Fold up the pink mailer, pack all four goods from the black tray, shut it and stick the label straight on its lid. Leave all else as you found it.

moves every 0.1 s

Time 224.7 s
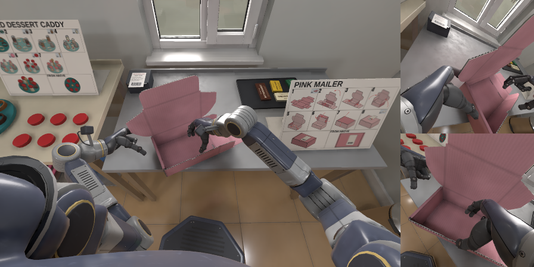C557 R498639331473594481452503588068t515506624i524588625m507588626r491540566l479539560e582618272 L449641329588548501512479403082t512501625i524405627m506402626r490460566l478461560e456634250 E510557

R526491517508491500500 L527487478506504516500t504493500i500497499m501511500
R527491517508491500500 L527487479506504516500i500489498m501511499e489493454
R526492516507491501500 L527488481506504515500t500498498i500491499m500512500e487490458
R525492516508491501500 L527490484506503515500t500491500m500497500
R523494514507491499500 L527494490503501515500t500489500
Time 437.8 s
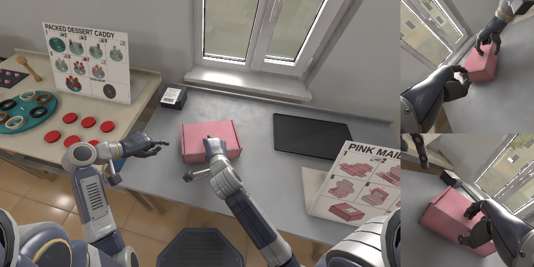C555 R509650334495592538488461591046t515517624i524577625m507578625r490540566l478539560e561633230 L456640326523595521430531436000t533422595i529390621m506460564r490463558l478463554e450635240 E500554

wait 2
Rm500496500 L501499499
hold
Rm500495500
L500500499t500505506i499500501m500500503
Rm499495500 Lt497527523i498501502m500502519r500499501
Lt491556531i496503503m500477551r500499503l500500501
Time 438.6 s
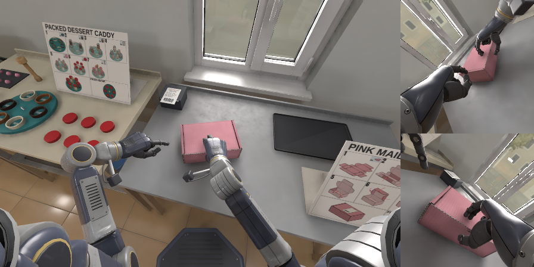C555 R509650334495592538488461591046t515517624i524577625m506578625r490540566l478539560e561633230 L456640326523595521430531436000t533429604i528390622m506462570r490462559l478463554e451635240 E500554

Lt485577521i496504502m500446555r500498506l501500502
Lt486562506m501435537l501499504
Lt490537497
Lt495516496m501480500r500500502
Lr500499502
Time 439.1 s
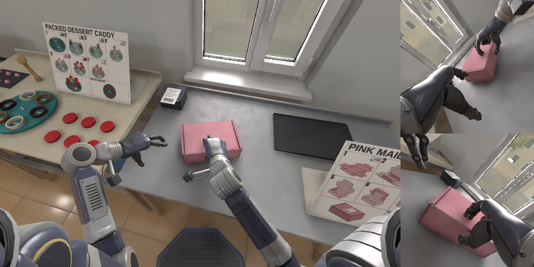C555 R508650334495592538488461591046t515517624i524577625m506578625r490540566l478539560e561633230 L456640326523595521430531436096t516510624i524396625m506396626r490461565l479462558e451635240 E500554

Ll500499501
R501500499m500494501 L500499502501500500500t500491501i500505500m500505500
R503483501 L500499513503496499500t500482502i500511500m500512500
R507469504499498500500 L500498523505493497500t500483501m500512500
R513474507498491499500m500502499 L500497526506492496500t500487500i500506498m500512500
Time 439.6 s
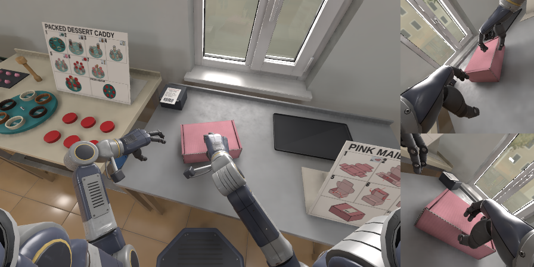C555 R510643335494593537487463592043t515517624i524577625m506572626r490540566l478539560e560634232 L456640332524594526434535433075t515497624i523407626m506405625r490460566l478461559e450635241 E500554

R518487509498485498500m500505499 L499497526506491496500t500488500i500509499m500512500
R522494512499483499500 L499497527506491497500t500486500i500513500m500512500
R524497513498483499500 L500498527506491497500t500487500i500513500m500512500
R525499514498482499500 L500498527506491497500t500491500i500512500m500512500
R524498514499482499500 L499497527506492497500t500499500i500510500m500510500
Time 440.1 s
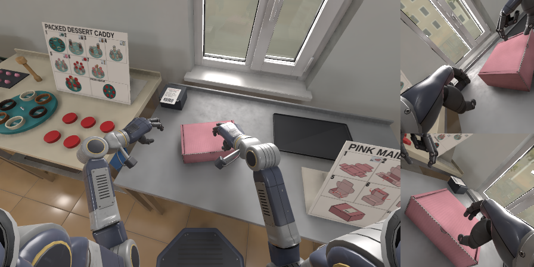C555 R522640342486594530458467585046t515517624i524577625m506577625r490540566l478539560e555635237 L455638348524589540449546428040t515478624i523423625m506424625r490460566l478461559e450635244 E500554

R524498514499482499500 L499497526506492497500t500499500i500504500m500505500
R524499514498482498500 L500498526506491497500t500501500i500499500m500501500
R524499513498482498500 L500498526507491497500t501492499i500502500m500503499r500500498l501500499
R525498513498483499500 L499498526507491497500t500498500m500502500r500500499l501500500
R525498514499483499500 L500497527506491496500t500493499i500504500m500504499r500500499
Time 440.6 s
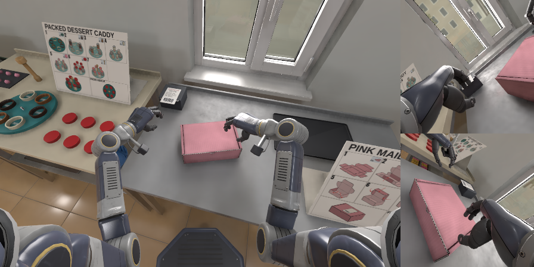C555 R535639349480596521431471567046t515517624i524577625m506577625r490540566l478539560e552633257 L455637364522582553464557427029t516474624i523430625m506430625r490460565l479461559e449635248 E500554

R524499514499483498500 L500497527506492496500t499502500i500501500m500500501r500500501l500500501
R524499514498483498500 L499498526506492497500m500499500
R524498514498483498500 L499497526506491497500
R524498514498483498500 L500497526506491497500m500499500
R522499512498484499500 L500498524506492497500
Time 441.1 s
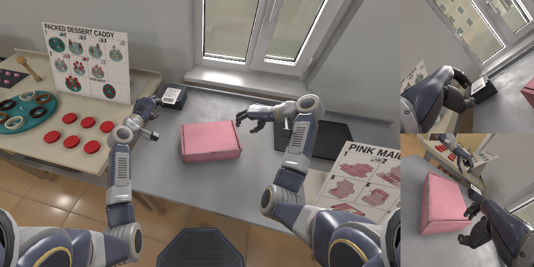C555 R548639357477597511412475541046t515517624i524577625m506577625r490540566l478539560e558625280 L454636380518574565480567429030t515476624i523431625m506430625r490460566l479461560e449634255 E500554

R513499507499491499500 L500499513
L500499503
hold
hold
R500499499500500500500
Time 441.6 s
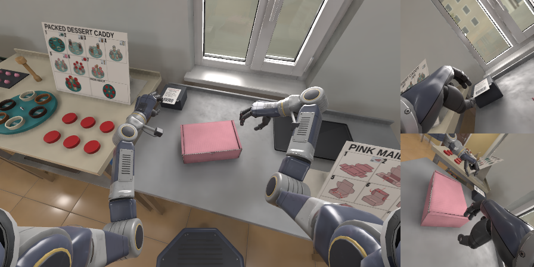C555 R552638359477597508409476534046t515517624i524577625m506577625r490540566l478539560e561622284 L454635384516572568483569430031t515476624i523431625m506430625r490460566l479461560e450633257 E500554

hold
Rt506503501i500505500m500501501
Rt532519497i501522498m500512502r500499508l501500502
Rt550541484i502545489m500536501r498511537l500501517
Rt545559466i502550479m499563485r493556553l491527542
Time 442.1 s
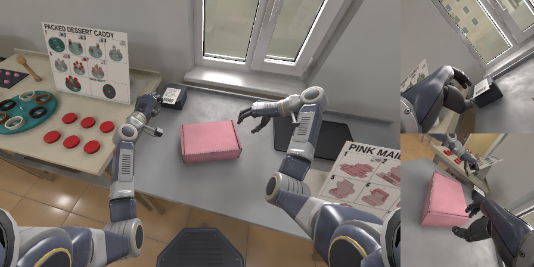C555 R552638359477597508409476534048t548534622i525602623m506593628r490539580l479538565e561622284 L454635384516572567483569430031t515476624i523431625m506430625r490460566l479461560e450633257 E500554

Rt515565456i501535480m498556479r493599525l482568533
Rt489549465i500518487m499531482r495587496l481579505
Rt487524483i500509492m499511491l489548490
Rt492507496i501505495m500504496
Rt497496506i501495505m500473516r500494505l499501500
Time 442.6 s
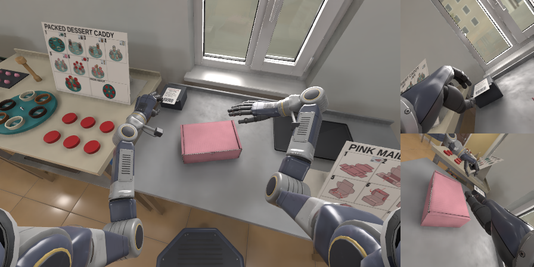C555 R552638359477597508409476534029t560601576i527640600m504649607r483639603l460615593e561622284 L454636383516572567483569430031t515476624i523431625m506430625r490460566l479461560e450633257 E500554

Rt491488514i502482515m500417513r503444518l503479510
Rt483482516i502475518m501396472r506404491l513436503
Rt478483511i502482511m501427443r507414450l518425470
Rt482490504i501490505m501474451r503458439l512449454
Rt491495501i500493504r501494464l506486462
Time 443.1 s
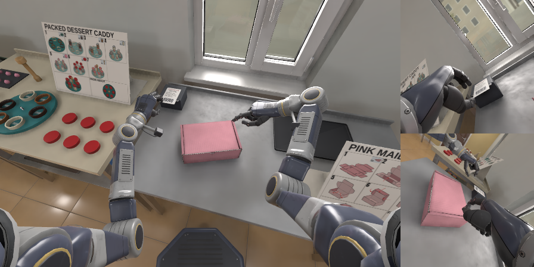C555 R552638359477597508409476534000t535581594i529615619m505539573r490536570l476536571e561622284 L454636383516572567483569430031t515476624i523431625m506430625r490460566l479461560e450633257 E500554

Rt498497501m500500493l503500487
Rm500501495l501501495 Lm500501500
Rr500500499 L501504501503500499500t501498500i500501500
Rt500499500i500499500 L502511504507500499500t501493499i500503499m500503499r500500498l500500498
Rt499499500l500501499 L502517506509500498500t500498500i500501500m500501500r500500499l501500500
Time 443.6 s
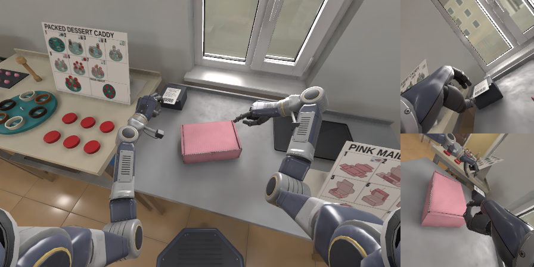C555 R552638359477597508409476534000t533578595i529610622m505540564r490538559l478537555e561622284 L455638385517568571484573434027t515474624i523432625m506431625r490460566l479461559e449634256 E500554

L501518507509500498500i500501500m500502500r500500501
L501518507509500498500t500500501m500501500r500500501l500500501e508498507
L502517508510500497500t500494499i500503500m500503499r500500498l500500499e513497511
L504515515511499497500t500499500i500500501m500501500r500500499l500500499
L505514526511499498500t500495499i500503500m500503500r500500499
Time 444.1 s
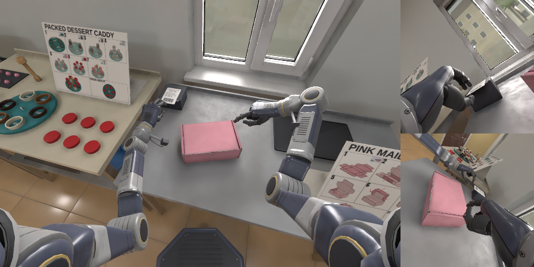C555 R552638359477597508409476534000t532578595i529609622m505540564r490538559l478538555e561622285 L456647391520553582488585448021t515470624i523434625m506434624r490460565l479461559e453632261 E500554

L506509528508500499500t500502501i501500500m500499501r500500501l500500501
L505503521504500500500t500496499i500503499m500501499l501500500
L503500515t500501501i500502500m500501500r500500501l500500501
R499499498 L503498513t500497500m500502500l501500500
L502498509t501493498i499504499m500504499r500500497l500500498
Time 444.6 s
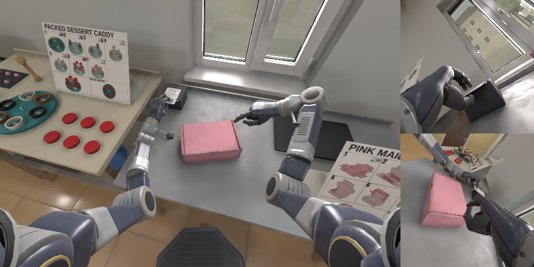C555 R552638359477597508409476534000t532578595i529609622m505540564r490538559l478538555e561622284 L459650403520547586489589455017t515469624i524436625m506436625r490460566l479461559e456626277 E500554

L501500504t500502500i500500501m500501500r500500501l500500501
L500500500i500499501r500500501l500500501
hold
Lt500498501i500507500m500504501
hold
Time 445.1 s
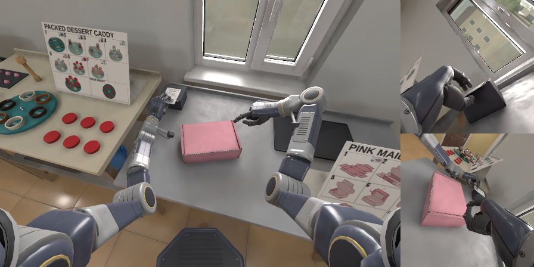C555 R551638359477597508409476534000t532578595i529609622m505540564r490538559l478538555e561622284 L459650404520547586489588454017t515469624i524438626m506438625r490460566l479461560e456625278 E500554

Lt500495500i500508499m500505500
Lt500495500i500507499m500506500
Lt500495500i500506500m500505500
Lt500495500i500504500m500505500
Lt500498499i500502499m500501499
